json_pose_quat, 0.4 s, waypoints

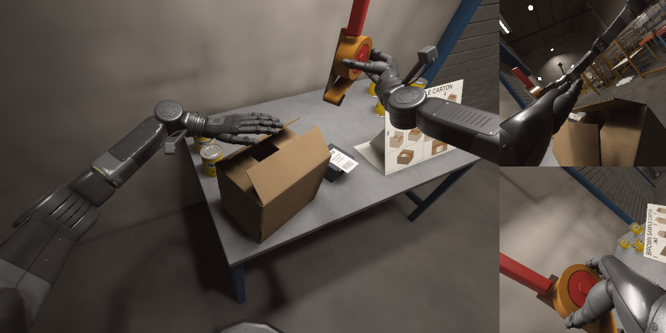R 741 -234 453, 70 71 5, 71 -70 -2, 96, tips 15 -10 123, 20 108 123, 4 105 126, -12 101 122, -27 97 106. L 510 40 292, -2 -66 -75, 2 75 -66, 30, tips 56 -104 74, 26 -143 97, 4 -153 102, -17 -145 98, -40 -122 85. Base. Head 5 47. Camera 75 6 705, 68 6 -73, 9 -100 0
{"right": {"position": [0.741, -0.234, 0.453], "rotation": [0.285, -0.637, -0.258, -0.668], "gripper": 0.096, "thumb": [0.015, -0.010, 0.123], "index": [0.020, 0.108, 0.123], "middle": [0.004, 0.105, 0.126], "ring": [-0.012, 0.101, 0.122], "little": [-0.027, 0.097, 0.106]}, "left": {"position": [0.510, 0.040, 0.292], "rotation": [0.005, -0.012, -0.936, 0.353], "gripper": 0.030, "thumb": [0.056, -0.104, 0.074], "index": [0.026, -0.143, 0.097], "middle": [0.004, -0.153, 0.102], "ring": [-0.017, -0.145, 0.098], "little": [-0.040, -0.122, 0.085]}, "base": [0.000, 0.000, 0.000], "head": [0.089, 0.820]}

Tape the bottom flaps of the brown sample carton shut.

{"right": {"position": [0.742, -0.232, 0.429], "rotation": [0.294, -0.638, -0.242, -0.670], "gripper": 0.087, "thumb": [0.014, 0.006, 0.124], "index": [0.019, 0.085, 0.128], "middle": [0.005, 0.084, 0.126], "ring": [-0.010, 0.095, 0.123], "little": [-0.028, 0.098, 0.105]}, "left": {"position": [0.499, 0.030, 0.269], "index": [0.027, -0.143, 0.097], "middle": [0.004, -0.153, 0.103], "ring": [-0.017, -0.144, 0.098]}}
